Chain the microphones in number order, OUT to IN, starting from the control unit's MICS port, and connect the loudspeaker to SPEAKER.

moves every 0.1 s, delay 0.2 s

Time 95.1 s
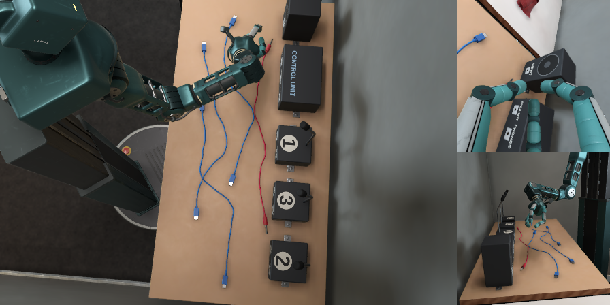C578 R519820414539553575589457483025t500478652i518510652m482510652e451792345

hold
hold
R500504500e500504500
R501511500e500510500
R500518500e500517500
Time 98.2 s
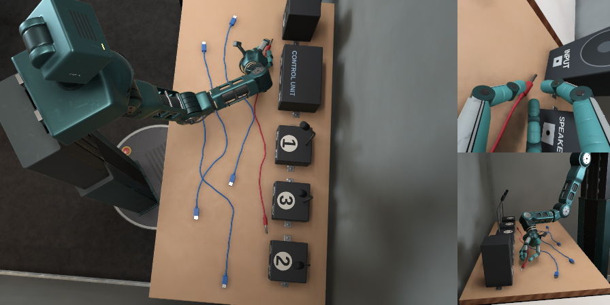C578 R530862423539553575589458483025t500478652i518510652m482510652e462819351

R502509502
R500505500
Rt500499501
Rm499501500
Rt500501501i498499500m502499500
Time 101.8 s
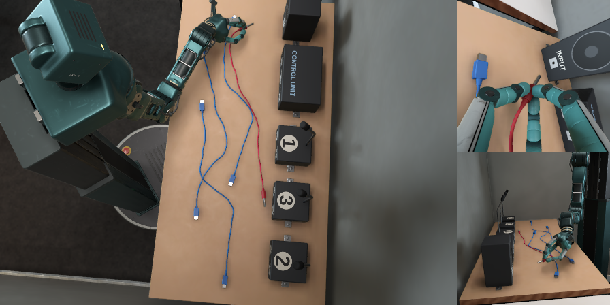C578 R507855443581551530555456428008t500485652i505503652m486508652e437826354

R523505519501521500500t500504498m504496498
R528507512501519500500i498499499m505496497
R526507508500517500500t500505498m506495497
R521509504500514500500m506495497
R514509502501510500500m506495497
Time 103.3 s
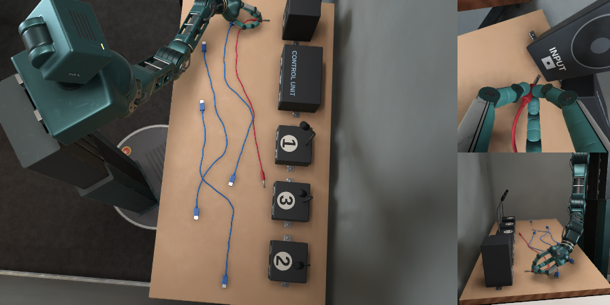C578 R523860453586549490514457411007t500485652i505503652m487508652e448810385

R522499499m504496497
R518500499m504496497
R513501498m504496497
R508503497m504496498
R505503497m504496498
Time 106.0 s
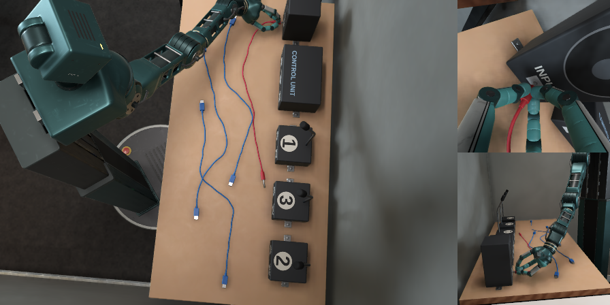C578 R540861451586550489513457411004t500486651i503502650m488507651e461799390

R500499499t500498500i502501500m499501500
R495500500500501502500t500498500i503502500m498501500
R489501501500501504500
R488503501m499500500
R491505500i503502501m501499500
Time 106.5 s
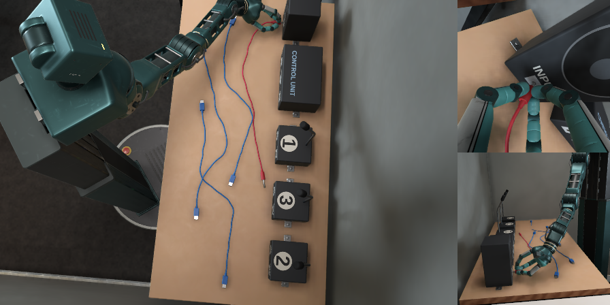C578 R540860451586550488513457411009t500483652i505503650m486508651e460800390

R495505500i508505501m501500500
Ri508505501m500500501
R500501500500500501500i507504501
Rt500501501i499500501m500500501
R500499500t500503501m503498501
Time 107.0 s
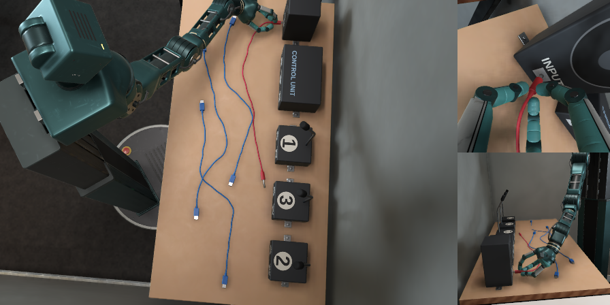C578 R536862451584553488514457411015t500483652i512507651m485508651e458802389

Rt500504500
Rt500505500i496498500m504498500
Rt500505500i496498500m505497500
Rt500502500i496498500m505497500
Rt500505497i493496496m507496496
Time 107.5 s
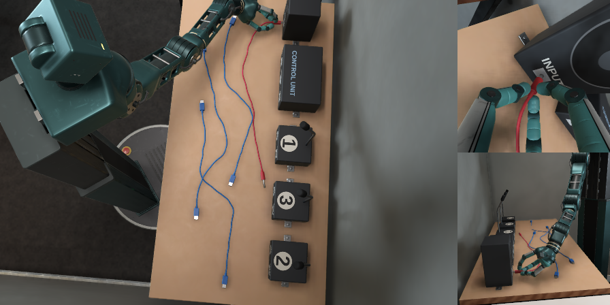C578 R536862451584553488514457411011t500486652i512507652m488507653e458802389

Rt500506497m508496495
Ri493496495
R503499500t500506497i493496496m508495495
R507499499m507496496
R512499499
R516499498
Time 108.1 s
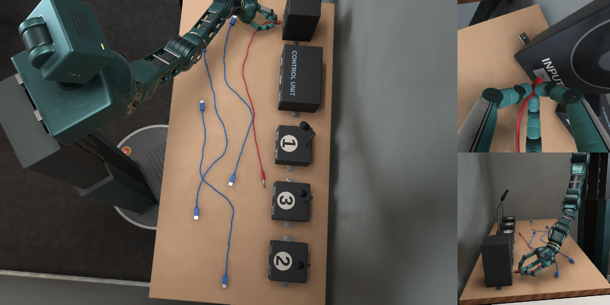C578 R536862451584553488514457411006t500488652i509505652m490506652e458802389

R517499498
R516500497t500505498
R512499498
hold
R507500498500500499500
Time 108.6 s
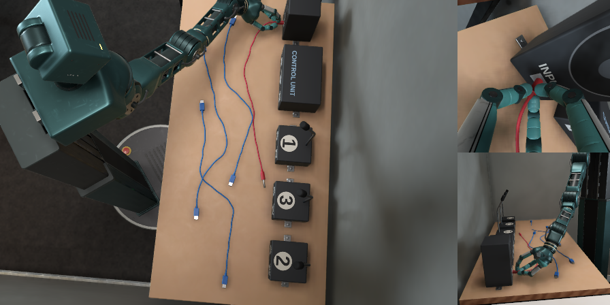C578 R539862451583554488515457411006t500488652i509505651m489506652e462797392

R502500498
R500500498
R500500498
R500500499
hold
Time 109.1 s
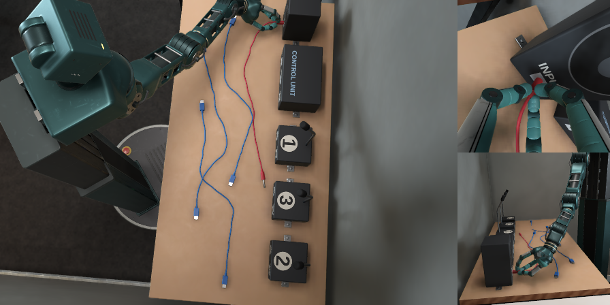C578 R539862451584553488514457411006t500488652i509505652m490506652e461799390

hold
Rt500504498i496497497m505497497
R501500499t500502499i499499499m502499499
R498500499t500499500i501500500m499500500
R493498500t500499500i501501500m499501500
R485491500t500498500i502501500m498501500
R480483498500501500500t500498500i502501500m497502500
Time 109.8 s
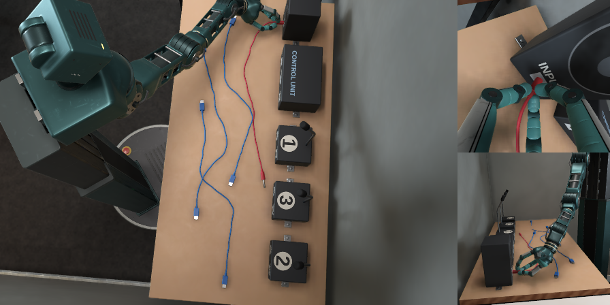C578 R539862451584553488514457411007t500487652i510506652m489506652e460800390

R482482481500505500500t500494500i506503500m494503500
R487486463500509500500t500493500i507504501m494504500
R493494450500512500500
R497498446500513499500i504502501
R498501445499513499500
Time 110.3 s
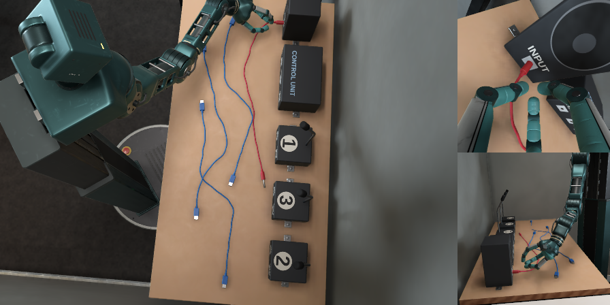C578 R531855444583554483509458410019t500481652i515509652m484509652e452811381

R498501445499513499500
R498501446500513500500
R497501446500514500500
R498500446499514500500
R498500446499513500500
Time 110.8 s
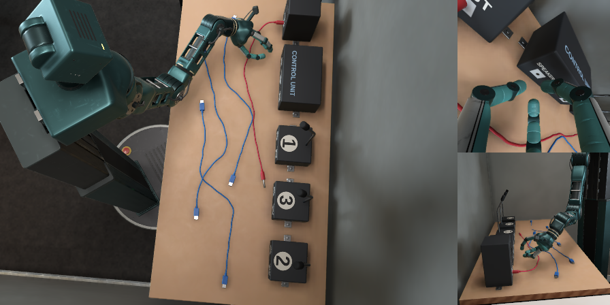C578 R529855416577553466489458410026t500478652i518511653m482511652e446821365

R498500446499513500500
R498500446499513499500
R498500446500513499500
R498501446500513500500
R498500446500513500500
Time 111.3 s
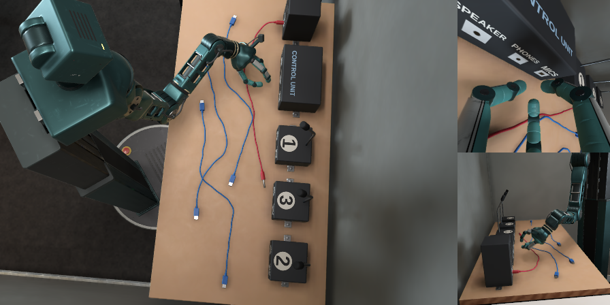C578 R527855387567553448469457415026t500478652i518511653m482511652e440826352

R498500446499513500500
R498500446499513500500
R498500446499513500500
R498501446499513499500
R498503446499513499500
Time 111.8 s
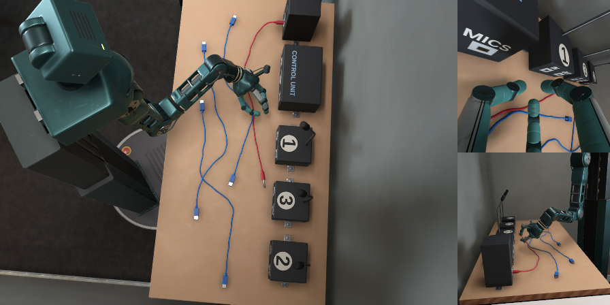C578 R525855359554553435450457424026t500478652i518511653m482511652e435828342

R498505446500512500500
R498505447500512500500
R498506450500512500500
R499508455499511500500
R500511465499509500500
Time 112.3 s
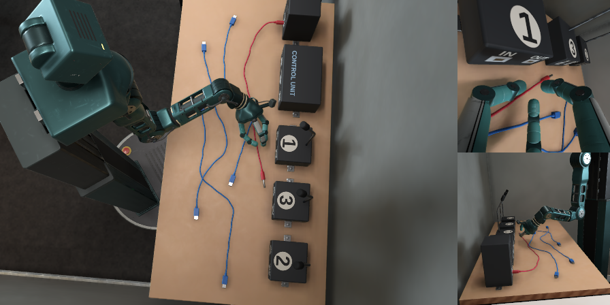C578 R523857330538553424435457437026t500478652i518511653m482511652e430829337

R501512477500506500500
R501508489
hold
hold
hold
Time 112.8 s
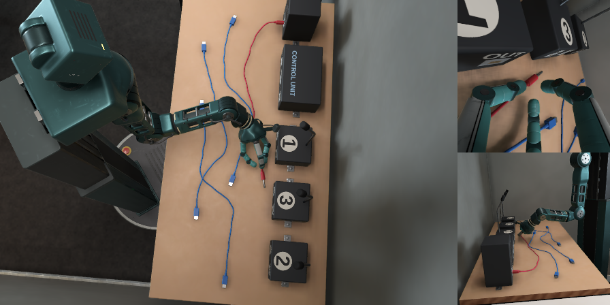C578 R523862314527553420427457447026t500478652i518511653m482511652e430829337

hold
R503500493
R505501486
R506503481500500499500
R506506481
R505509485
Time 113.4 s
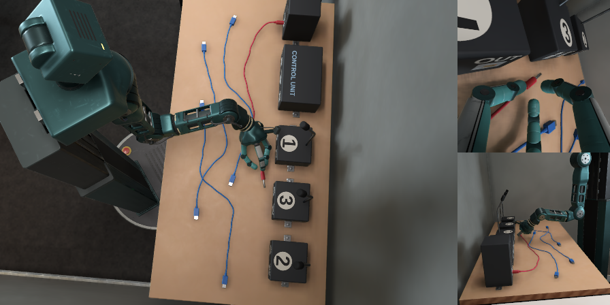C578 R524862311527553420427457447026t500478652i518511653m482511652e430829336

R503511491
R501510496
R500507499
R500503499
hold
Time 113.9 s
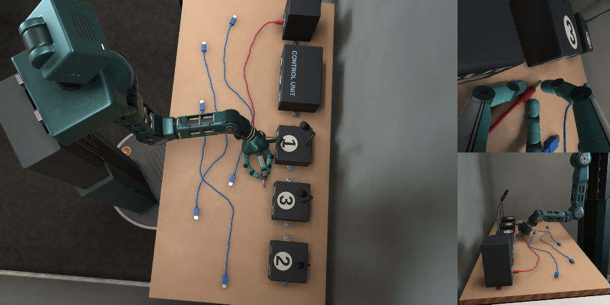C578 R526866305528553420427458447026t500478652i518511653m482511652e431829336

hold
R500502500t500502501i497498500m502499501
Rt500504501i495497500m504498501
Rt500504500m504498500
Rt500505500i495497500m505497500
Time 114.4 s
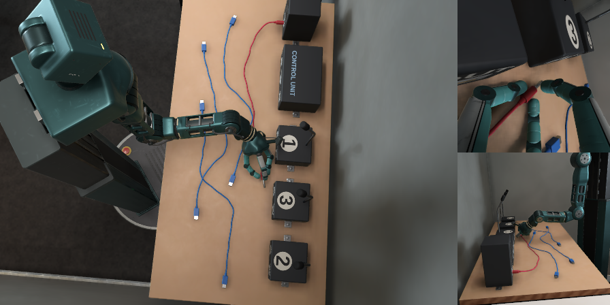C578 R526867305528553420426458447022t500481652i517510653m483510652e431828336

Rt500505500i495497500m505497500
Rt500499500i495497500m500500499
Rt500499499i495497499m500500499
Ri495497499
Ri495497500
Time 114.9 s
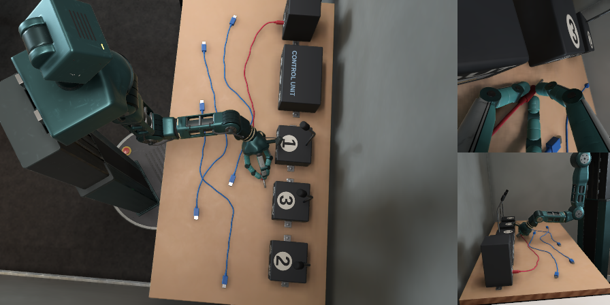C578 R526867305528553420427458447012t500484653i510506653m486508653e431829336

Rt500501500i499500500m502499500
Rt500504498i496498497m506497497
Rt500505498i495497496m508496496
Rt500506498
Rt500504499i498499499m505497498
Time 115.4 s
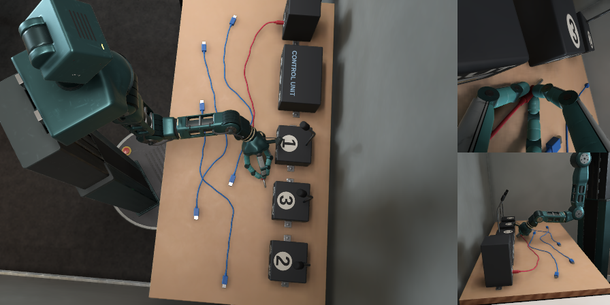C578 R526867305528553420427458447008t500484652i505503651m487508652e431829336

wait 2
R495492500500499500500
R491483502500498500500
R488477512500494500500
R487476523499489500500
R489480536499486500500
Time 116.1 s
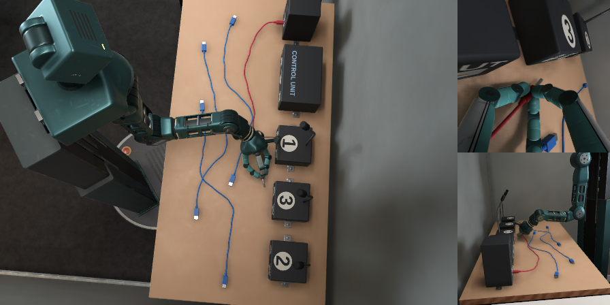C578 R524864305529553420427458446007t500485652i505503651m487508652e429829336

R493486544499485500500t500504498m506496497
R495491548500484500500t500505498
R496494548500484499500i497498498m507495496
R496497548500484499500
R496499548500484500500
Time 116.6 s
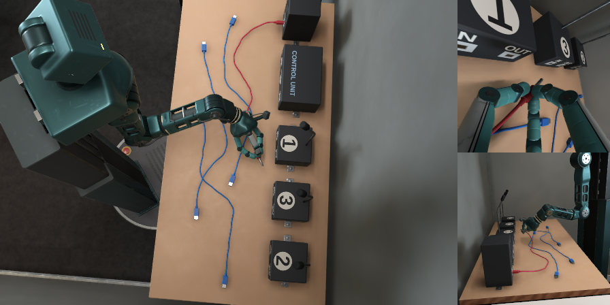C578 R520855324547552429442457431007t500485652i505503651m487507652e420828334

R496500548500484500500
R496500548500484500500
R496500549500484500500
R496500548500484500500
R496501548500484500500t500504498i500499500m505497497
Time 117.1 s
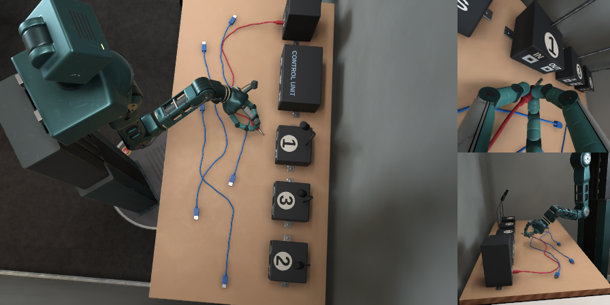C578 R519854349566551445464457417006t500485652i504503651m487507652e419828331

R496501549500484500500m505496497
R496500549500484499500m505496497
R496500548500484500500i499499499m506496497
R496501548500483500500m505496497
R497502548500483500500m505496497
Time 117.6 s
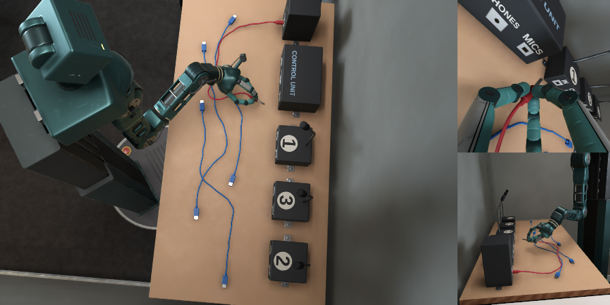C578 R517854375579550465488457411007t500485652i505503651m487507652e424829333

R497503548500484500500m506496497
R497504547500484500500t500505498i498499499m507495496
R498505545500485500500t500504499i500499500m505496498
R499507539500486500500t500504498i499499500m506496497
R504510527501489500500i498499499m506495496
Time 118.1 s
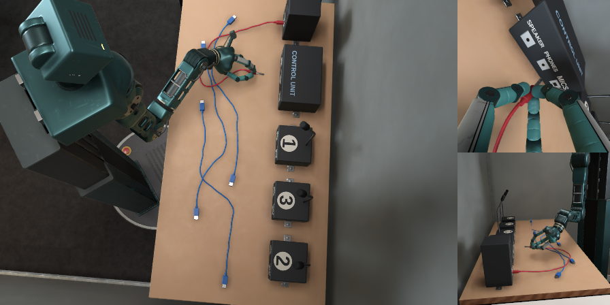C578 R516855401586550489514456411007t500485652i505503651m487507652e429829340

R508511515501492500500i499499499m506496497
R507508505m505496497
R503503501500498500500
hold
hold
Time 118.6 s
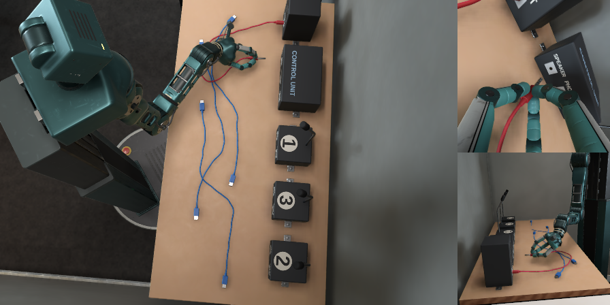C578 R518860414587549503528456415007t500485652i505503651m487507652e433828344

R508498499500501501500
R516498499500502502500
R523497499500502503500
R524497499500502503500
R521498498
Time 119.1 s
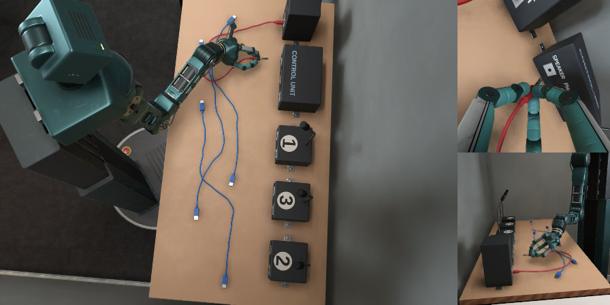C578 R521860413586550503528457414007t500485652i505503651m487507652e434828346

R517500498500501501500
R512501498
R509502497
R506503497
R504503498
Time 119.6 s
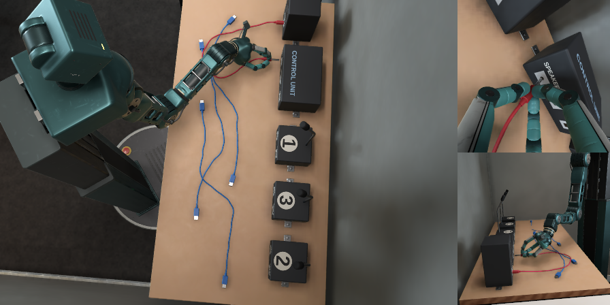C578 R531859412585553501528457414007t500485652i505503651m487507652e440826350

R503502499
R504500499
R506499500
R506499500
R504500500
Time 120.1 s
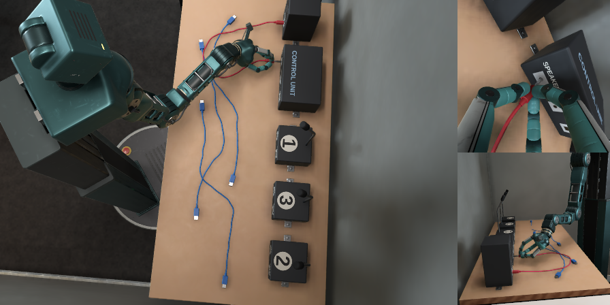C578 R533860411585553501528457414007t500485652i505503651m487507652e441826350

hold
hold
hold
hold
hold
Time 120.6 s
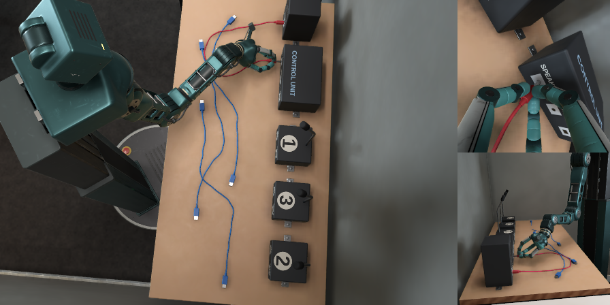C578 R535860411585553501528457414007t500485652i505503651m487507652e443826351

R502499500t500507497i496497498m509494495
R505499500t500509496i494496497m511493493
R508499499m511492493
R509500499i496497497m511493493
Rt500510496i495497497m512492493
R504499500t500511495i493496496m514491492
Rt500512494i492495495m515490491
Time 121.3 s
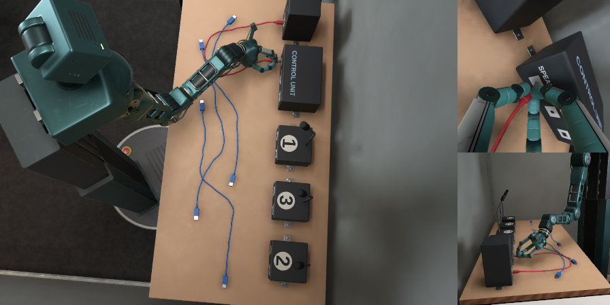C578 R537860411585553501528457414005t500485652i503502651m488507652e444825352

Rm515490491
Rt500509495i494496496m512492493
R501499500t500503499i498499499m504497498
R500499500t500499500i501500500m499500500
R500498500t500498500i502501500m499501500
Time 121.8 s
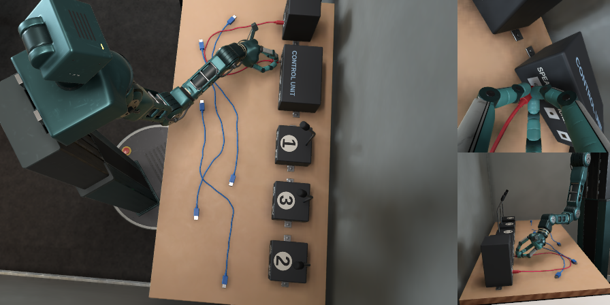C578 R538860411585553501528457414004t500486651i503502650m488507652e444825352

R499498500t500498500i502501500m499501500
R494499501500501500500t500498500i503502500m498501499
R489501501500502500500t500498500i504502501m498501500
R488505501500502500500t500499500i509505501
R492507500i508505501
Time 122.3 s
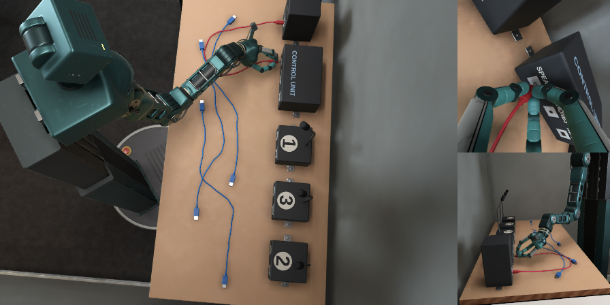C578 R536860411585553500527457414010t500483652i505503650m485509652e444825351

R496506500i507504501
hold
Rt500500501
Rt500502501i499499501m501499501
Rt500504501i497498501m503498501
Rt500505500i496498500m504498500
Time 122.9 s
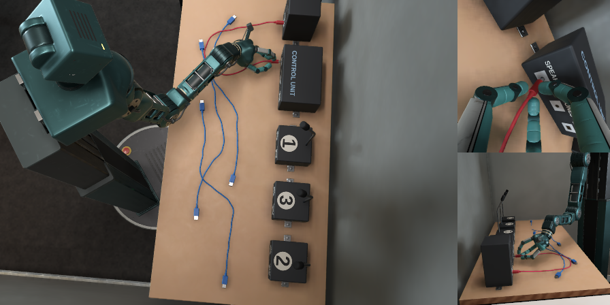C578 R533862411585553499526457413019t500482652i515509652m484509652e441826351

Rt500506500i495497500m505497500
Rt500506500i495497500m505497500
Rt500501500i495497500m501500500
Rt500507496i493496496m509495495
Ri493496495
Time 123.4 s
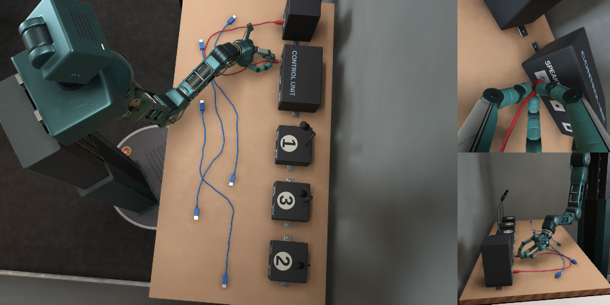C578 R533862411585553499526457413009t500488654i510506653m488507654e441826351

R502500500t500508496i492496495m510494495
R507499500t500507497
R514498499
R516498499
R514499499
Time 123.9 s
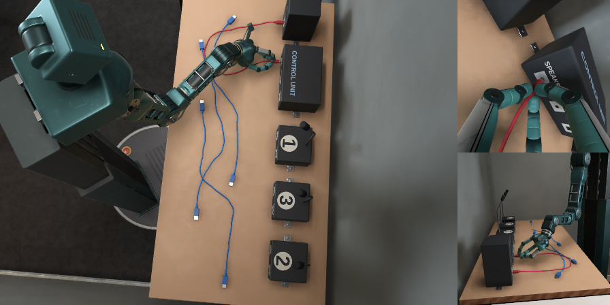C578 R534862411585553499526458413006t500489653i509505652m488507653e442826351

R510499499
hold
R505499500
R501499499
R499499499
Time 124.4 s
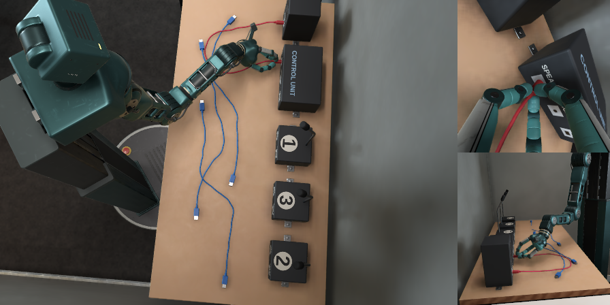C578 R536861411584554499526458413006t500489653i508505652m488507653e444825352

R498499500
R498499500
hold
Ri494497497m509494495
Ri493496497
Rm509495496
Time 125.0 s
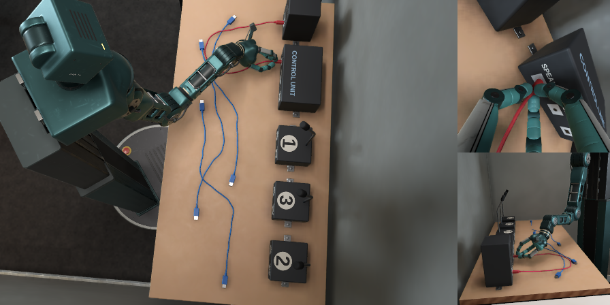C578 R536861411585553499526457413005t500489653i508505652m489506653e443825351

R500499500t500502498i498499498m504498497
Rt500494499i507504499m496502498
R497500500t500488500i512507500m491505499
R492498501t500487500i512507501m490506500
R484491501500501500500t500492500
R479483499500502500500
R478483486500508500500m499501500
